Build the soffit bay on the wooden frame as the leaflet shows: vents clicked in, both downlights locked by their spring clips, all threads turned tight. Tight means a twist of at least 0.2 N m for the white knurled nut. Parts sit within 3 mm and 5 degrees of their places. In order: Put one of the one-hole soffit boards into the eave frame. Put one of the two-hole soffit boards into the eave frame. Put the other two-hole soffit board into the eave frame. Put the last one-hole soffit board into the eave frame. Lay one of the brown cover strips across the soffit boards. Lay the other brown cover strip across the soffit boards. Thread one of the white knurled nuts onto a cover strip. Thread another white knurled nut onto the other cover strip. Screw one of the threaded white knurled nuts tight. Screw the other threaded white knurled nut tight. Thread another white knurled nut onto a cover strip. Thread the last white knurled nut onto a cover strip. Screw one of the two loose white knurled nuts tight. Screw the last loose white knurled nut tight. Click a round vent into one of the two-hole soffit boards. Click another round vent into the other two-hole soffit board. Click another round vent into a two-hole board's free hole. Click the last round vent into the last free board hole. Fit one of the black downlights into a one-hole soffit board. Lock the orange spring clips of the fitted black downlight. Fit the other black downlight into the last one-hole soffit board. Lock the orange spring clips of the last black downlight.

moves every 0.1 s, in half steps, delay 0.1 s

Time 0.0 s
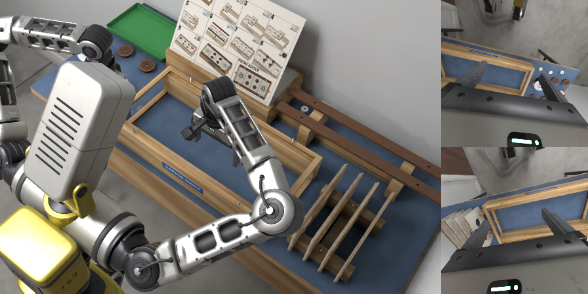C554 R505760434500600500419500559110e535717369 L436755464500600500419500559110e367712481

hold
R500494500 L500494500
R500482500e500482500 L500482500e500482500
R500468500e500466500 L500468500e500466500
R500466500e500464500 L500468500e500464500
R500478500e500476500 L500480500e500476500
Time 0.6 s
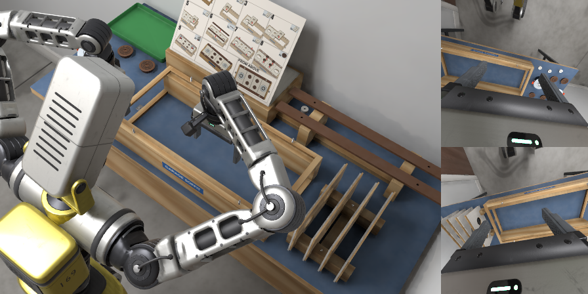C554 R505754434500600500419500559110e535712369 L436749464500600500419500559110e368706481

L500492500e500490500
R500500500
hold
hold
B500500501
B500500509
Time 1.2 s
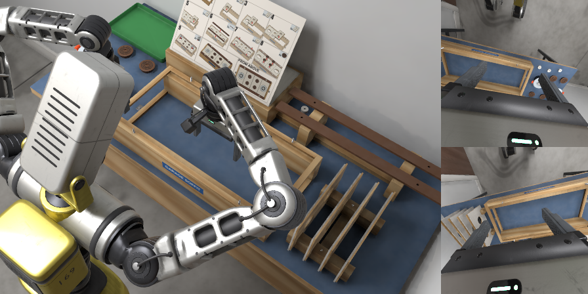C554 R505753434500600500419500559110e535711369 L436748464500600500419500559110e367705481

B500500525
L498500501 B500500543
R497500503 B500500555
B500500558
B500500552
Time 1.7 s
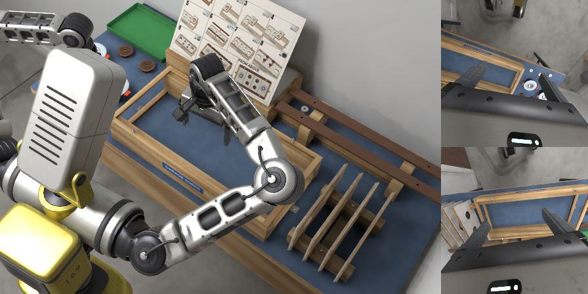C554 R495753447500600500411500546110e535710388 L423748465500600500411500546110e352705471

B500500538
B500500519
B505500505
R503500497 B518500499
B534500498
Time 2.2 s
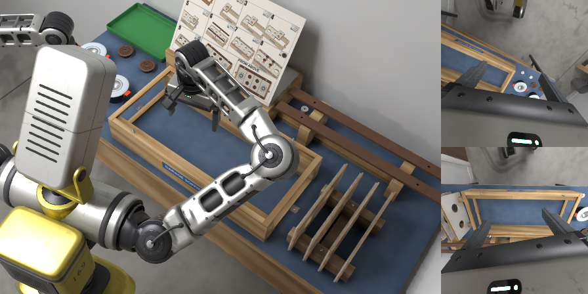C554 R491753454500600500408500539110e535710399 L417748467500600500408500539110e347705469

B547500499
B554500500
B557500500
R500500500 B553500500
B545500500
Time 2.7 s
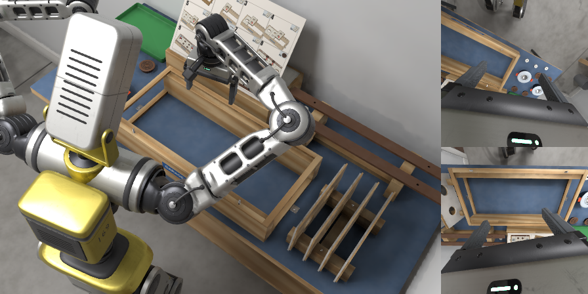C554 R503753481500600500408500539110e546711424 L429748494500600500408500539110e358705495

B532500500
B517500500
B504500496
B498500486
B498500472
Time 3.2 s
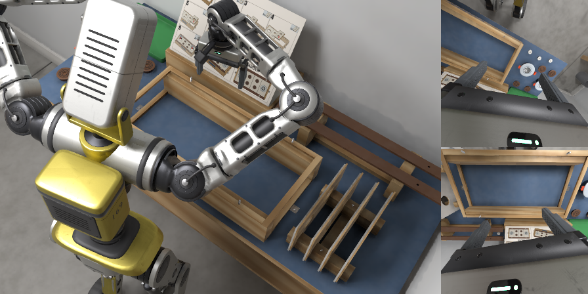C554 R508753487500600500409500541110e550711430 L434748502500600500409500541110e363705504

R502500499 L504500500 B500500458
B501500446
R502500499 B501500437
R501500497 B500500431
B500500427
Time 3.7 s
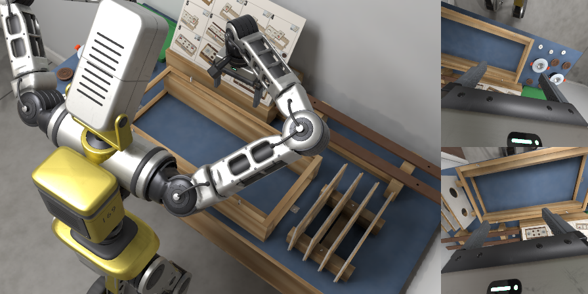C554 R521753471500600500419500559110e551711406 L452748500500600500419500559110e383705517

B500500426
B500500428
B500500433
L500500500 B500500440
B500500450
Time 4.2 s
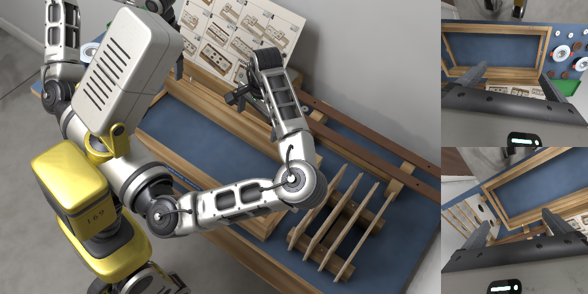C554 R532753447500600500437500578110e544711377 L473748493500600500437500578110e411705527

B500500463
L498500501 B500500477
R499500503 B500500490
hold
R499500503 L499500503
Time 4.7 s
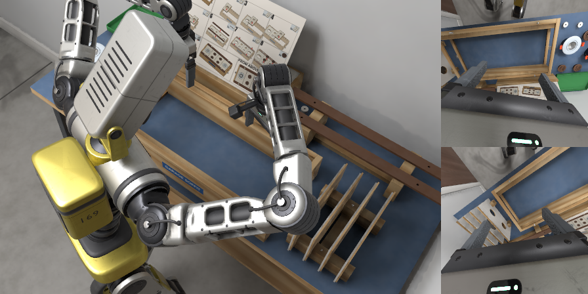C554 R534753439500600500443500582110e540711368 L479748490500600500443500582110e419705529

hold
hold
hold
R509504496500512500500
R517510495500526500500
R523514493500534500500
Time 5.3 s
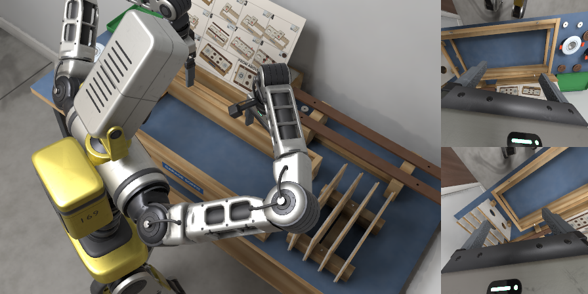C554 R535754439500600500449500586110e541711368 L479748490500600500443500582110e419705529

R525514492500536500500
R526514490500538500500
R526514490500538500500
R527514492500538500500e499500492
R527514492500538500500e497498493
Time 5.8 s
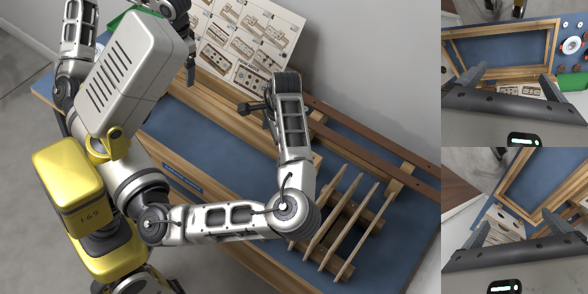C554 R542758437500600500481500598110e541713365 L479748490500600500443500582110e419705529

R525514492500538500500
R525514492500538500500
R527514492500536500500
R527514492500536500500
R525514492498538501500
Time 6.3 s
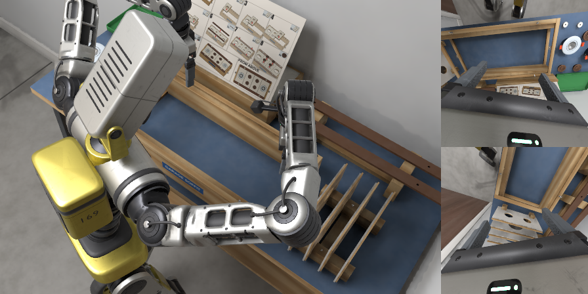C554 R549762435499600500516500599110e541714363 L479748490500600500443500582110e419705529

R525514492498538501500
R527516492500538500500
R526516490500538500500e499500492
R524514491500538500500e498498494
R525512492500536500500e499500496
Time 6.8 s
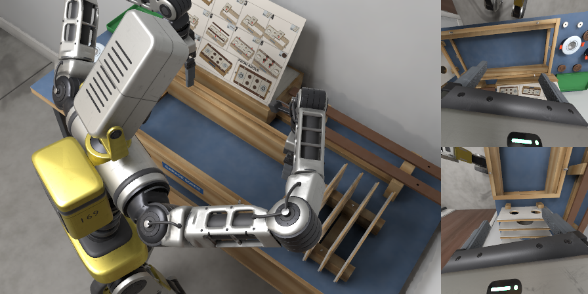C554 R556766432499600500550501586110e542715362 L479748490500600500443500582110e419705529

R527514492500536500500
R527514492500538500500
R525514492500538500500
R525514492500538500500
R527514492500538500500
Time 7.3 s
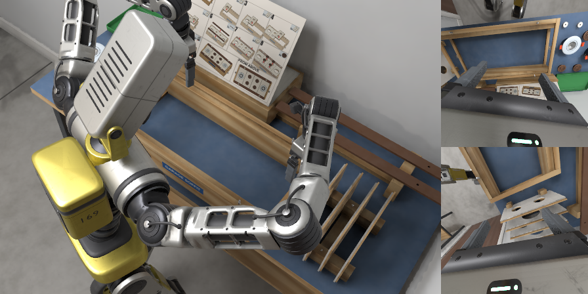C554 R563769430498600500577501564110e542716361 L479748490500600500443500582110e419705529

R527514492500538500500
R525516492500538500500
R525516492500536500500
R527514492498536501500
R527514492498538501500e500498504
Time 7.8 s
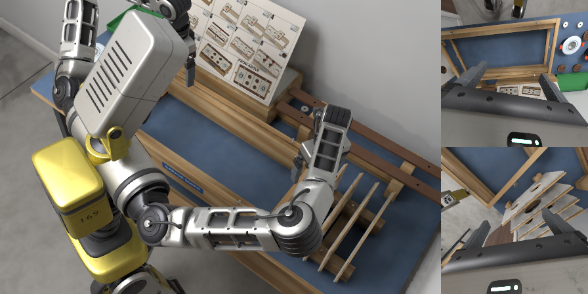C554 R570774428498600501595502532110e543718361 L479748490500600500443500582110e419705529

R525514492500538500500e501502502
R525512492499538498500e507516497
R526514490500538500500
R527516492500536500500
R525514492500536500500
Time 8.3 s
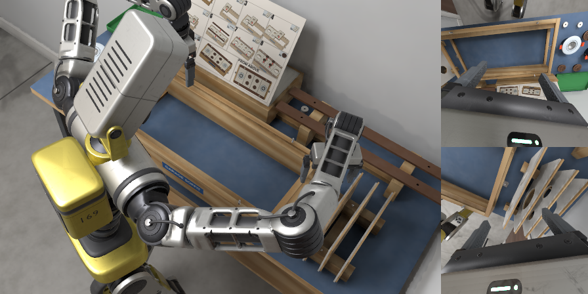C554 R577777425498600501600502497110e544721362 L479748490500600500443500582110e419705529

R525514492500538500500
R527514492500538500500
R527516492500538500500
R525516492500538500500e508518503
R525518492498536501467e508520503
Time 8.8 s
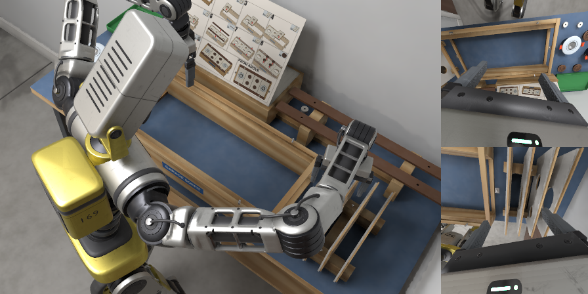C554 R584781423498600501592503462110e546723363 L479748490500600500443500582110e419705529

R524530491497534499500
R521542494499532498460
R514550497500520500460
R506548498500506500473
R500532500
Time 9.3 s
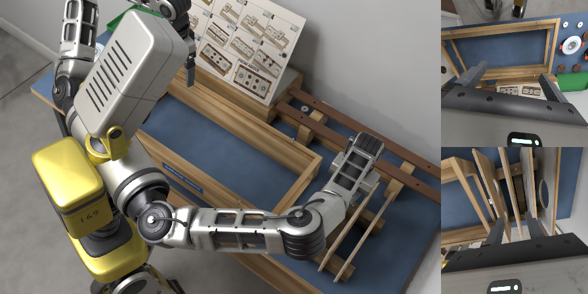C554 R589792422498600501580502440032e548728364 L479748490500600500443500582110e419705529

hold
hold
hold
hold
L505500502501500497500
L512502504502502495500
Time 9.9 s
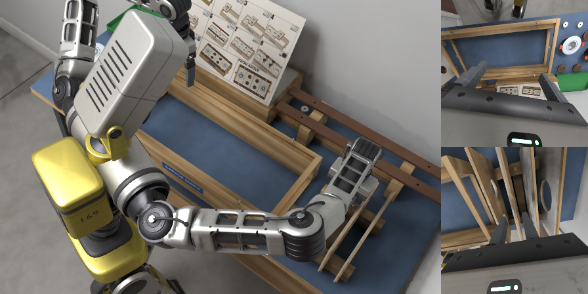C554 R589794422498600501580502440032e548729364 L479748491501600500443500582110e419705529

L520504507505502490500
L528506511505504485500
L536504514507506480500e496500500
L544504519510506477500e495498498
L551500521512508472500e496500500
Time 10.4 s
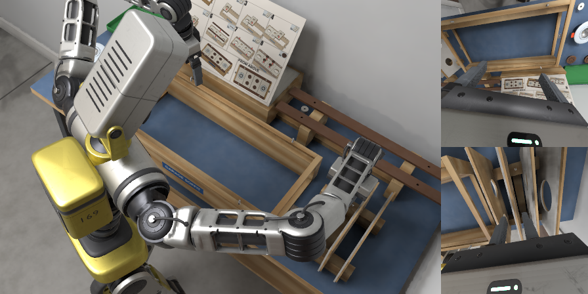C554 R589794422498600501580502440032e548729364 L487749494516599506447503585110e419705529

L558496522515512468500e496502501
L565492524518516465500e496502501
L570486524520520462500e494502500
L571478524523524459500e492502501
L573470521528526457500e494502502
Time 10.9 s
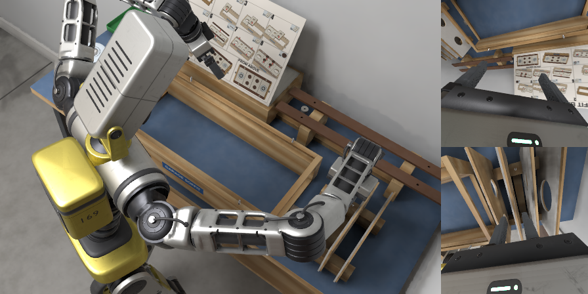C554 R589794422498600501580502440032e548729364 L505746500548586517463503593110e418706530

L572462515532530455500e494502502
L571456505535536456500e494502502
L567448495538540455500e494504502
L560442483543544455500e493504503
L549442470547548456500e493504503
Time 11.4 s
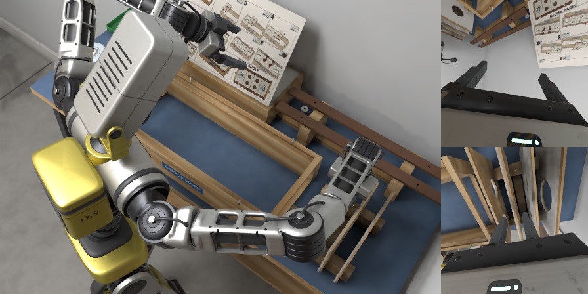C554 R589794422498600501580502440032e548729364 L524734501584552517493479598110e417706530

L538442455552552458500e491504504
L526448440555556459500e493504503
L512456427558558462500e493504503
L497468415561562463500e493504503
L483480406566564466500e494504502
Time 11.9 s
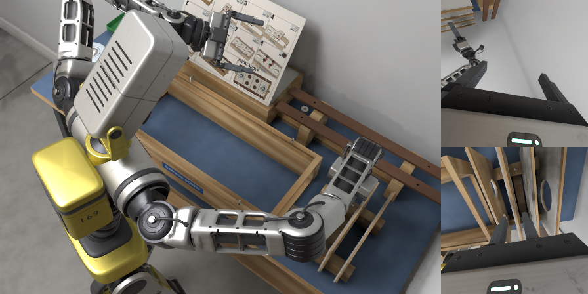C554 R589794422498600501580502440032e548729364 L529721483597517485523430568110e415707531

L470494402569566467500e497504503
L458510403571568468500e496502501
L446526412575570471500
L441540426576568475500
L441550448574566475500
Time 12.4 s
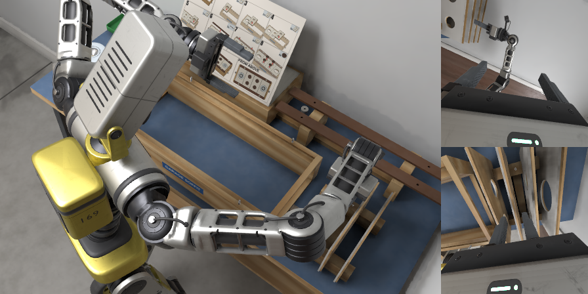C554 R589794422498600501580502440032e548729364 L517725459576519438518402491110e414706530

L443558469572562481500e504500500
L444564490570558486500
L448566510568554488500
L451566528565552492500
L457564543563548497500e507494497
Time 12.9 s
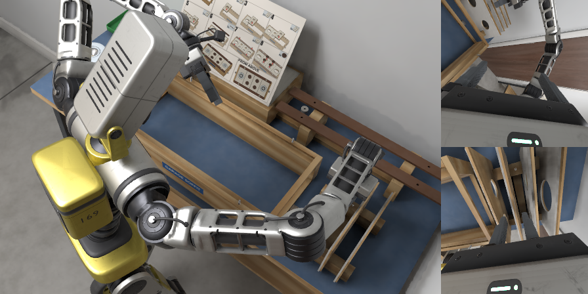C554 R589794422498600501580502440032e548729364 L503742458544556430483428432110e415705529

L459558555560544500500e507496497
L463552566559538503500e505494496
L466544573556534506500e504492494
L467534575550530508500e504492494
L472526576547526510500e504494494
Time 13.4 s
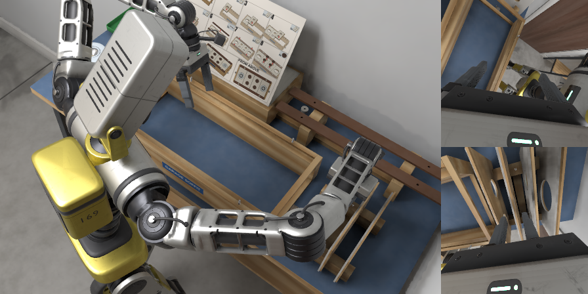C554 R589794422498600501580502440032e548729364 L493756476520588457456469416110e416704529

L473518575543524511500e505494496
L478510569539520513500e505494496
L480506564535516512500
L481502557530512510500
L484498547525510509500
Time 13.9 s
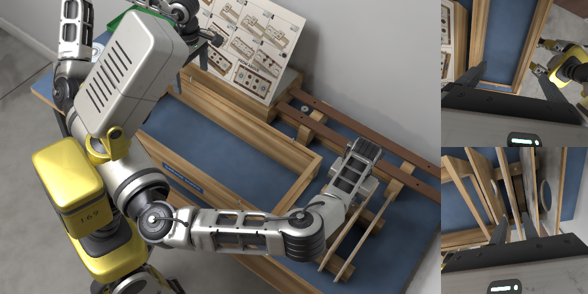C554 R589794422498600501580502440032e548729364 L487758494506599488443493418110e416703528

L487496537518508508500
L490498530514504508500e503502501
L494498522510502505500e503504503
L495498510505502502500
L499498503503502501500
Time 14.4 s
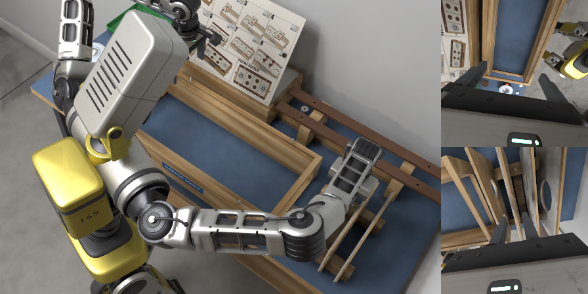C554 R589794422498600501580502440032e548729364 L484758502500600499440500420110e417703528

L500500500
hold
hold
R500514500
R500528500
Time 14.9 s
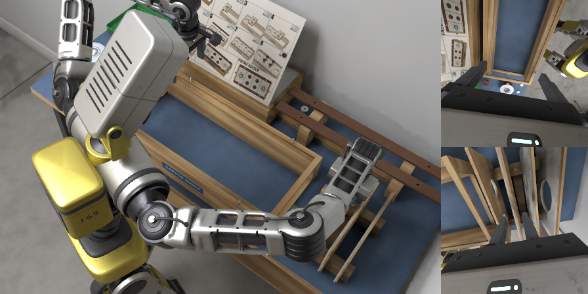C554 R589795422498600501580502440032e548729364 L484758502500600500439500420110e417703527

R500542500
R500546500502502499500
R500542500
R500532500
R498518501
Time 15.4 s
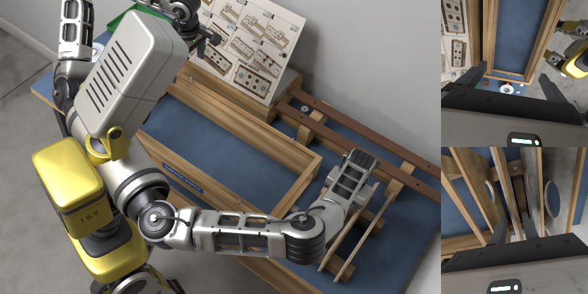C554 R589806422498600502579502439032e549734364 L484758502500600500439500420110e417703527

R500508500500500500468e501510497
R500500500e501508497
Re502506499
hold
R502498499500500500500
